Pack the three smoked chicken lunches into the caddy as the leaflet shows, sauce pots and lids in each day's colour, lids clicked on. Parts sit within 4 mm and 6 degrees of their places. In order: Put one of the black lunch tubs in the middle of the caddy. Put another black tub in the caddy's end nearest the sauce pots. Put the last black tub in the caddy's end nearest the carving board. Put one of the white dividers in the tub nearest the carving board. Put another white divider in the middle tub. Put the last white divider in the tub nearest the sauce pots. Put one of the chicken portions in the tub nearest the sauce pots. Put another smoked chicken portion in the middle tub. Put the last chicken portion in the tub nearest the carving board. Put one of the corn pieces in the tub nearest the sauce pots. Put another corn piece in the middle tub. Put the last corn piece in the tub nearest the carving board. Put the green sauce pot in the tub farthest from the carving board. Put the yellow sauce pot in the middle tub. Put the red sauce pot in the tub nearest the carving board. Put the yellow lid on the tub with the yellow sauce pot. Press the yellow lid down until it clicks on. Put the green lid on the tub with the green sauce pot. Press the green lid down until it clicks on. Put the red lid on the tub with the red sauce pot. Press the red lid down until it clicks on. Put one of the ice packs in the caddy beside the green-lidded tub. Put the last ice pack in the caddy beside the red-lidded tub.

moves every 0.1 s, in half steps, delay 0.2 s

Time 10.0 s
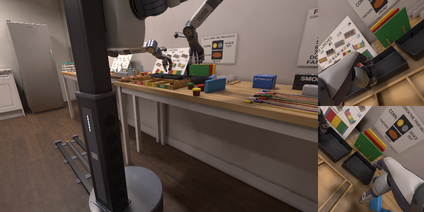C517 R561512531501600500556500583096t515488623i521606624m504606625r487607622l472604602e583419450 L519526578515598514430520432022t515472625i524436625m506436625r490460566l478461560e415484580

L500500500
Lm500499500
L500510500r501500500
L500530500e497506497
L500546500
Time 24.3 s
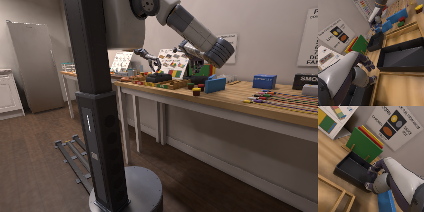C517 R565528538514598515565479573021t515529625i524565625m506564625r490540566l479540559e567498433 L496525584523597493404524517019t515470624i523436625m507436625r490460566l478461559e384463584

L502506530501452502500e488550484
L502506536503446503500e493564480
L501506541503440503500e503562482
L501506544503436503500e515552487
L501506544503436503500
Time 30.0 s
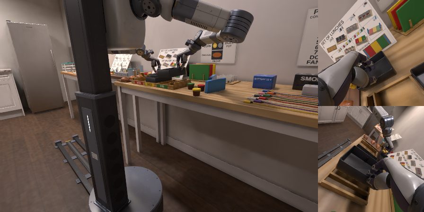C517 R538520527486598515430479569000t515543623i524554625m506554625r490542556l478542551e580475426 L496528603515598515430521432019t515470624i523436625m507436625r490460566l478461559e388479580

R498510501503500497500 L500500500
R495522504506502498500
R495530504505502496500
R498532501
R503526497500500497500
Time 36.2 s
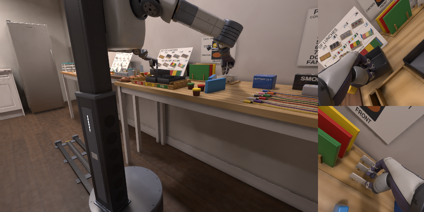C517 R618531546501600502568498574016t515531625i524562626m506562625r490540566l479539560e580478446 L492526600517598510414520454000t515458623i524447625m506446625r490458556l478458551e380471581

L461476479499556498500
L456484477499558498500
L455488472499562498500
L453494469499566498500
L450498466499568498500
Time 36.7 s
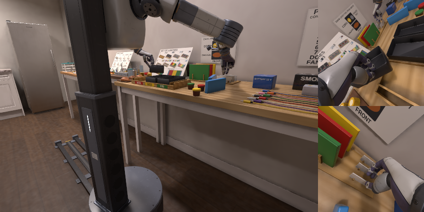C517 R618531546501600502568498574016t515531625i524562626m506562625r490540566l479539560e580478446 L482518594519598500402519503000t515458623i524447625m506446625r490457556l478458551e371458580

L451500468499570498500
L458502473499570498500
L464508476499556498500
L465518477497534500500e500502500
L473518484498514501500
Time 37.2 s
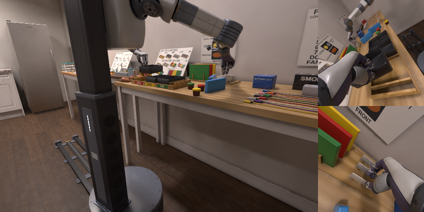C517 R617531546501600502568498574016t515531625i524562626m506562625r490540566l479539560e580478446 L470517586517598489421520557000t515458623i524447625m506446625r490457556l478458551e370461579

hold
hold
hold
Lt509457471i493526485m498524484
hold
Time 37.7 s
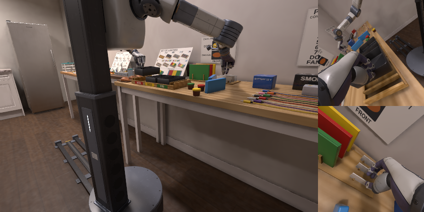C517 R617531546501600502568498574016t515531625i524562626m506562625r490540566l479539560e580478446 L464520583515598486431521569000t515458623i524447625m506446625r490457556l478458551e370461579

L500502497497498500500
L503512497491494502500
L507524496488490505500
L506530498492494507500
L502530499
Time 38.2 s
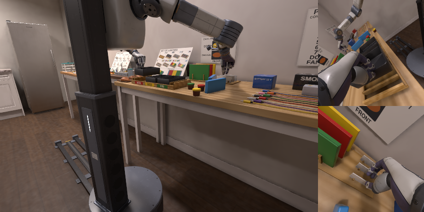C517 R617531546501600502568498574016t515531625i524562626m506562625r490540566l479539560e580478446 L464521582514598483429522567000t515458623i524447625m506446625r490457556l478458551e370462579

L497524503
L494516505
L495512504
L500512503
L503512503
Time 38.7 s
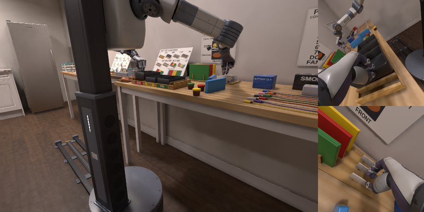C517 R618531546501600502568498574016t515531625i524562626m506562625r490540566l479539560e580478446 L465527582512597480427522565000t515458623i524447625m506446625r490457556l478458551e372465579

L504512505
L501516502500498497500
L497520500502498493500
L493524498501500489500
L493524498502500487500
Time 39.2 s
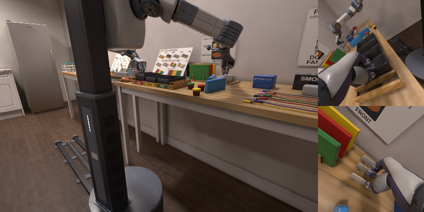C517 R618531546501600502568498574016t515531625i524562626m506562625r490540566l479539560e580478446 L465531583513597481427522564000t515458623i524447625m507446625r490457556l478458551e373466579

L495516497
L499504498500500497500
Lt510458471i493526484
L500502500
Lt507468482i495519490m498518489
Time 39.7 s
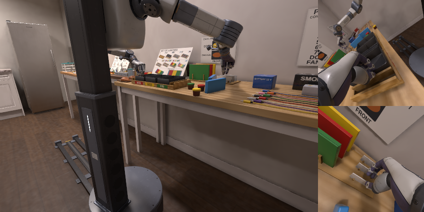C517 R617531546501600502568498574016t515531625i524562626m506562625r490540566l479539560e580478446 L464535583519596482428527564000t515458623i524447625m507446625r490457556l478458551e371469577

Lt502490497i498506498m499505498
Lt500501500i500499500m500499500
Lt500503500i500497500m500497500
Lt500505500i500495500m500495500
Lt500508500i500493499m500494499r500503503l500502504
Lt500510502m500495500r500502506l500501503
Lt500512502i500497500m500498500r500501505l501502506
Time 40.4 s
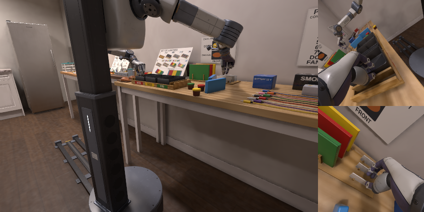C517 R618531546501600502568498574016t515531625i524562626m506562625r490540566l479539560e580478446 L464535583520596482428527564002t515460623i524443625m506442625r490457556l478458551e371469577

Lt500512503r500500503l501501504
Lt500512502r500500502l501501504
Lt500505501r500500502
Lt500497500i500501500r500500502l500500502
Lt500495500r500500502
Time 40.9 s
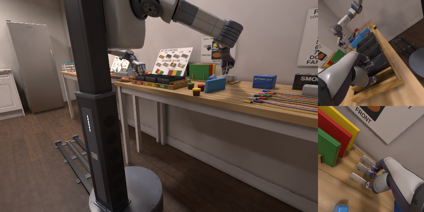C517 R618531546501600502568498574016t515531625i524562626m506562625r490540566l479539560e580478446 L464535583519596482428527564019t515472625i524438625m506438625r490460562l479461558e371469577

Lr500500502
Lr500500502
R500514500498502501500 L498482501
R499536498 L493454504t500498499e487474500
R497550497497502500500 L475444511500488503500
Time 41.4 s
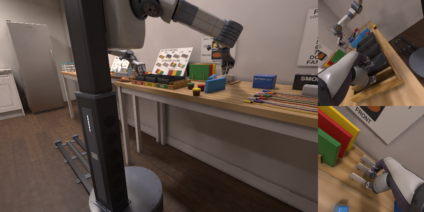C517 R618531546501600502568498574016t515531625i524562626m506562625r490540566l479539560e580478446 L464535583520596482428527564015t515469625i524439625m506438625r490460565l478461560e371469577

R499548496t500502500i500498500 L455456518502470509500t500499500
R499532498t500506500i500494500m500496501 L436478526503452513500
Ri500494500 L424496534504442517500
Rt500506500i500493500m500495500 L416512538506436519500
Rt500505500i500493500m500494500 L415518539506436519500
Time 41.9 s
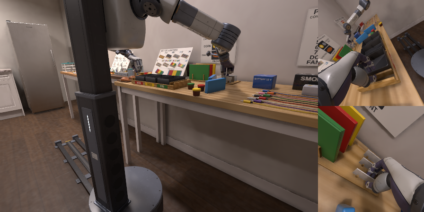C517 R617541545500600500569499573013t515533625i524560626m506561625r490540566l479539560e578482447 L456525586517598486416522550014t515467624i524439625m506438625r490460566l478461560e360460573

Rt500505500m500494500 L415518539506438519500
Rt500501500i499497499m500494500 L416520540506438519500
R500502500t501514495i498491497m500495497 L426518534506446516500
Rt504533484i495483492m499487491r500500497l500501498 L446512526505460512500
Rt507548469i493476487m498481486l501500497 L468506515501476507500
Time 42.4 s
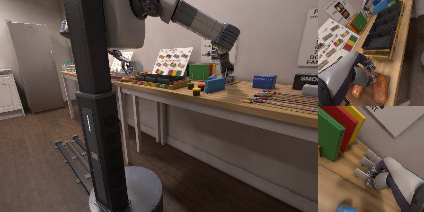C517 R617541545501600501569499573000t515538625i524553627m506553626r490540566l479539560e578482447 L434530597505600497400505498014t515467625i524439625m506438625r490460566l478461560e345449561

Rt508549466i492475486m497480486l501500497
Rr500500497l501501497 L497502503
Rt508547467i492474485l501500498 L501500502501500502500
Rr500500497l500500498 L500500500
Rt508546468r499500497l500500498
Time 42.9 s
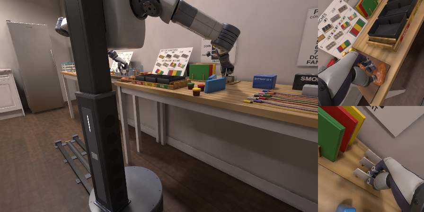C517 R617541545501600501569499573000t515541624i524552626m507552624r491540562l479539556e578482447 L426531600500600499402499478014t515467625i524439625m506438625r490460566l478461560e342446557

hold
Ri492473485r500501497l500501498 Lt500502500i500497501m500501499
Lt500512502i499485503m499510492
Lt500528502i497470502m499518475
Rr499501499l500501499 Lt500538499i494463498m500516461
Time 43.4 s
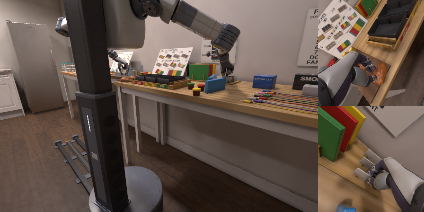C517 R617541545501600501569499573000t515541624i524552626m507552625r490540558l479540553e578482447 L426531600499600500402499478014t515468625i524438625m506439625r490460566l478461560e342446557

Lt500533497i495471496m501505462
Li494484496m501500476
Rr500502499 Lm500500490
Lm500501496
hold
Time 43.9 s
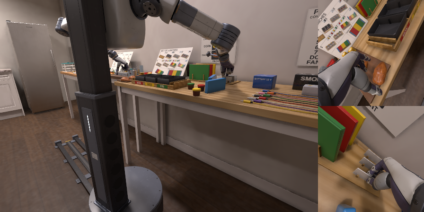C517 R617541545501600501569499573000t515541624i524552626m507552625r490542556l478541552e578482447 L426531600499600500402499478069t515509624i518395624m506455578r490460566l478461560e342446557

Lt500501500
R500486500 Lt500484502i500510502
R498456501 Lt500483502i500511502
R485426505 Li500513501
R458404510 Lt500498500i500505500
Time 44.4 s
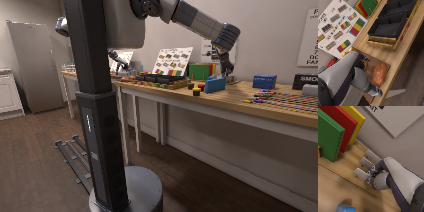C517 R617539545501600501569499573000t515541624i524552626m507552625r490543556l478541551e578482447 L426531600499600500402499478061t515504625i515400625m506456574r490460566l478461560e342446557

R423414518498500501500 Lt501481500i501522500m500500498r500500498l501500498
R392448524e502494511 Lt500499500i500502500m500500499r501500500l501500500
R369480531e494510524 Lt501480498i501518499m500500498r500500499l500500499
R364498532e489520533 Lt499508499i499493499m500500501r500500501l500500501
R363502533e482528547 Li499494499
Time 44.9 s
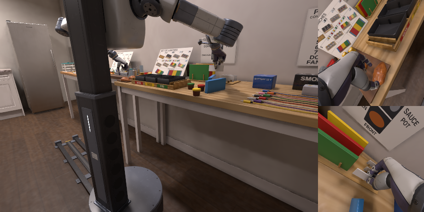C517 R600521549501600500569499573000t515541624i524552626m507553625r490543556l478541551e580477447 L426531600499600500402499478036t516488625i516417626m506456573r490460565l479461559e342446557

R363502533e477530554
R361502532e471532562
R361504532e465530570
R364502532498502501500e459530575
R363502533e451530581
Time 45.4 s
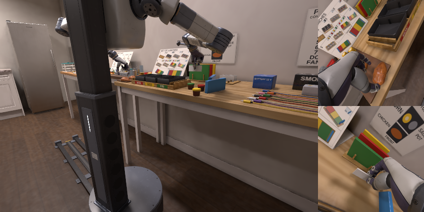C517 R565521557501600500569499572000t515541624i524552626m507553625r490543556l478541551e575484459 L426531600499600500402499478045t515494624i515412625m506456574r490460566l479461560e342446557

R363502533e445528584
R361502532e437524586
R363500531e430520584
R363502531e420518582
R361502532e412514581
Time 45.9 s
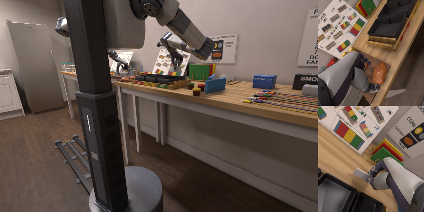C517 R529522565500600500570500572000t515541624i524552626m507553625r490543556l478541551e562491479 L426531600499600500402499478045t515494624i515412625m506456574r490460566l479461560e342446557

R364502532e408508577
R366502531e402504571
R369502531e411484571
R385508525e433464566
R419516519e455462549
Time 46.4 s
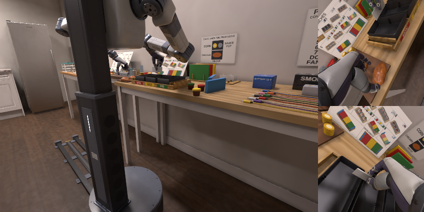C517 R494522574500600500570500572000t515541624i524552626m507553625r490543556l478541551e540494499 L426531600499600500402499478045t515494624i515412625m506456574r490460566l479461560e342446557

R454518511e475474526
R480512504e489488512
hold
hold
hold
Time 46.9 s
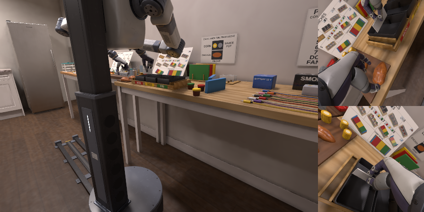C517 R479525577500600500570500572000t515541624i524552626m507553625r490543556l478541551e528487510 L426531600499600500402499478045t515494624i515412625m506456574r490460566l479461560e342446557

R503504500498504504500
R506510500497506508500e507496499
R507520502490504513500e515486503
R507524505486502515500e515482505
R503524503e505492503
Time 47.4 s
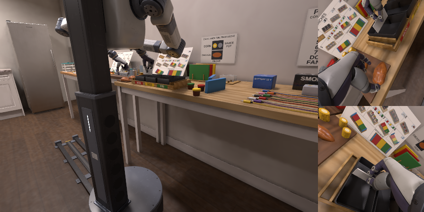C517 R479527577497600498571504570000t515541624i524552626m507553625r490543556l478541551e529488510 L426531600499600500402499478045t515494624i515412625m506456574r490460566l479461560e342446557

R501516502495500504500e502500499
R500508500500500500500e502502499
R503504500503500497500 L500500500
R501502502509500492500
R500504500512500487500
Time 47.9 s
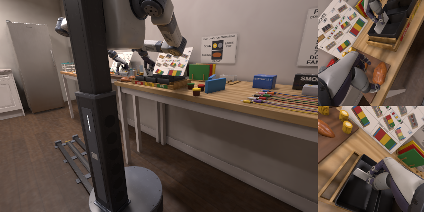C517 R480531577491599493571511569000t515541624i524552626m507553625r490543556l478541551e531485510 L426531600499600500402499478045t515494624i515412625m506456574r490460566l479461560e342446557

R496502495517500483500
R493502492517500483500t509546468i491472484m498480487
R493502492512500490500
R496504495
hold
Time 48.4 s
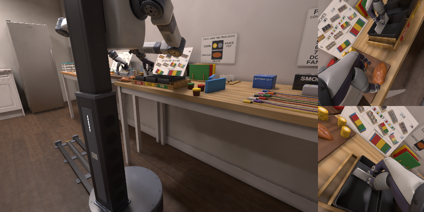C517 R480531577503600505572495570000t515542624i524552626m506553625r490543556l478541551e530486511 L426531600499600500402499478045t515494624i515412625m506456574r490460566l479461560e342447557

hold
hold
R496514498505500493500
R493528498507502489500
R495536497505502490500
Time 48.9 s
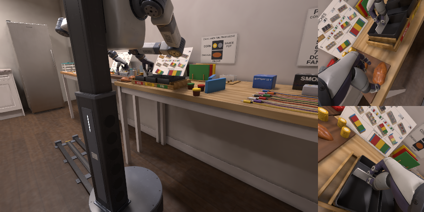C517 R479532577504600506572493569000t515542624i525552626m506553625r490543556l478541551e530486511 L426531600499600500402499478045t515494624i515412625m506456574r490460566l479461560e342447557

R500534500t507537479i493478489m499484491
R500522500t502514495i498492497m500494497
Rt500499500i500501500m500501500
Rt500497500i500503500m500503500
Rt500495499i500506500m500505499
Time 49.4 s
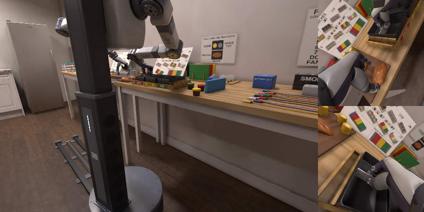C517 R479539576509599509572487568000t515541624i525553626m506554625r490543556l478541551e527489510 L426531600499600500402499478045t515494624i515412625m506456574r490460566l479461560e342447557

Rt500491500i500512500m500509500r500498504l500499502
Rt500493500i499508499m500507500r500499503l501498505
Rt500496500i499503499m500502500r500498507l500499504
Rm500499500r500499504
Rt500501500r500500504l500500502
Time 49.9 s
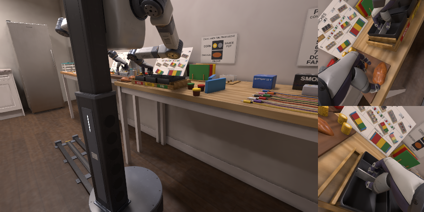C517 R479539576509599509572487569017t515532624i524563626m506563625r490542559l478540555e527489510 L426531600499600500402499478045t515494624i515412625m506456574r490460566l479461560e342447557

Ri500499500r500500502
Rr500500502
Rr500500502l500500502
R500494500r500500502
R500470500r500499501
R504440499r500499501l501500501
R526414496
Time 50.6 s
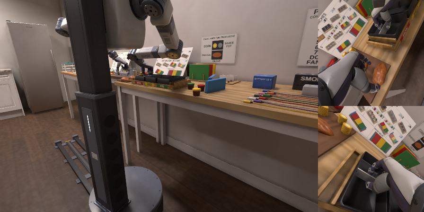C517 R479539576509599509572487569014t515532624i524561625m506562625r490541565l478540558e527489510 L426531600499600500402499478045t515494624i515412625m506456574r490460566l479461560e342447557

R554404493t500499500i500501500m500501500l501499501e559454502
R592424487498498501500e589456481
R619456482497498503500e602468460
R635478479497498503500e611478439
R638486479497498503500e605480429
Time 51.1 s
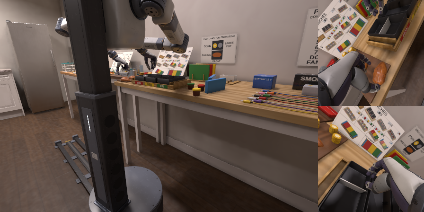C517 R489519575509599509571487569016t515532624i524562625m506562625r490540566l479539560e538481510 L426531600499600500402499478045t515494624i515412625m506456574r490460566l479461560e342446557

R633488480497498503500e595480424
R632490479e587474420
R633490480497498503500
R633490480
R636488481498498504500
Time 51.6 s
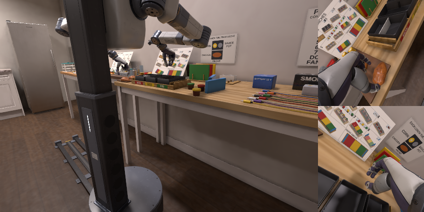C517 R523515570506600507570491570016t515531624i524562625m506563625r490540566l479539560e564475492 L426531600499600500402499478045t515494624i515412625m506456574r490460566l479461560e342447557

R638488479e553472415
R635488479498500501500e544468423
R633488480498500501500e535470428
R633490480497498503500
R635490479
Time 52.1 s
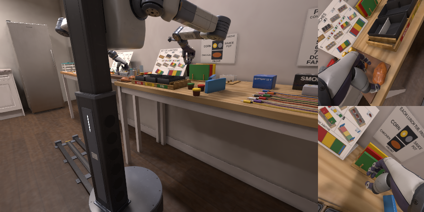C517 R558512564504600505570494572016t515531624i524562625m506563625r490540566l479539560e579468470 L426531600499600500402499478045t515494624i515412625m506456574r490460566l479461560e342447557

R633488480498498501500
R635488479498498501500
R635488479500498503500e511478472
R635492479500498503500e508480482
R632508482498498501500e503490497
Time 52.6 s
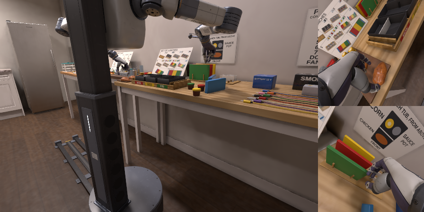C517 R592510559502600503568497573016t515531624i524562625m506563625r490540566l479539560e584463457 L426531600499600500402499478045t515494624i515412625m506456574r490460566l479461560e342446557

R622532482498498501500
R586570487498500501500
R546596492
R514590498
R503566500
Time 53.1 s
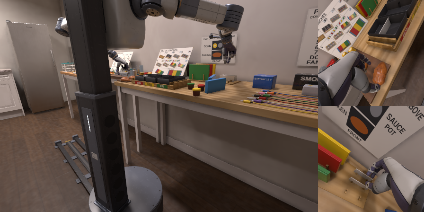C517 R624515554499600501567500574016t515531624i524562625m506563625r490540566l479539560e584462456 L426531600499600500402499478045t515494624i515412625m506456574r490460566l479461560e342446557

R498534501
R499514498
hold
hold
R500518500499502498500
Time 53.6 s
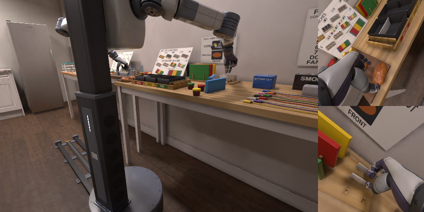C517 R626529554499600501567500574016t515531624i524562625m506563625r490540566l479539560e582468458 L426531600499600500402499478045t515494624i515412625m506456574r490460566l479461560e342446557

R499534498
R497544500499502498500
R499540498502502499500e497510505
R500536500502502499500
R502530499
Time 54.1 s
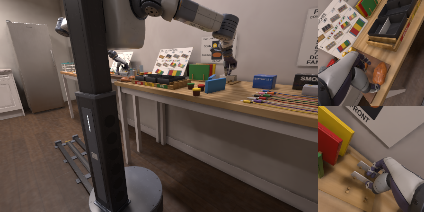C517 R625535554500600500568500573016t515531624i524562625m506563625r490540566l479539560e581471459 L426531600499600500402499478045t515494624i515412625m506456574r490460566l479461560e342446557

R500518500
hold
hold
Rt500504500i500495500m500496500
hold
Ri500495500m500495500
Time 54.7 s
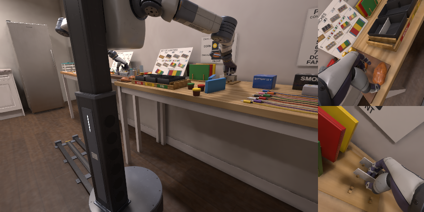C517 R625541554501600501569499573016t515531624i524562625m506563625r490540566l479539560e580472460 L426531600499600500402499478045t515494624i515412625m506456574r490460566l479461560e342446557

Rt500503500i500495500m500495500
Rt500503500i500495500m500495500
Rt500503500i500494500m500495500
Rt500504500m500495500
Rt500502500i499499499
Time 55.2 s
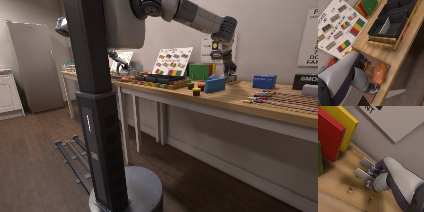C517 R625541554501600501569499573004t515536624i524555626m506555625r490540566l479539560e580472460 L426531600499600500402499478045t515494624i515412625m506456574r490460566l479461560e342446557

Rt502518493i497490495m499492495r500500498l500500499
Rt505535481i495482491m498484489r500500497l500500497
Rt508546469i493476487m498478484l501500497
Rt507544470i494476487r500500497
Ri494474486m497477485r500500497l501501497
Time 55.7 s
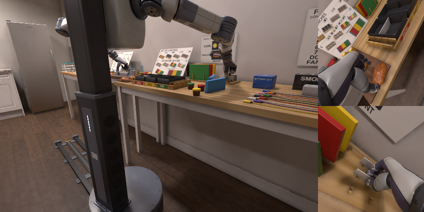C517 R626541554501600501569499573000t515540624i523552625m506552625r490540565l479539559e580472460 L426531600499600500402499478045t515494624i515412625m506456574r490460566l479461560e342446557

hold
Rr500500497l500500498
Rr500500497l500500498
hold
R499496498
